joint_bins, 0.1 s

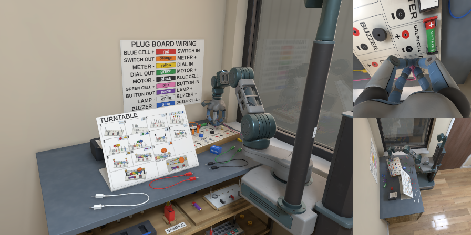R joints -16 34 41 72 0 67 30, 673 -106 62, 1 -1 -100, 66 -75 1, 6, tips 0 -10 156, 12 0 157, 0 14 156, -12 0 157. Torso joints 562. Base. Camera -468 866 610, 81 -49 -33, -51 -86 2

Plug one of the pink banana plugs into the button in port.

128 128 127 128 128 129 128 15 128 126 128 130 128 128 128 130 128 126 128 128 128 128 128 128
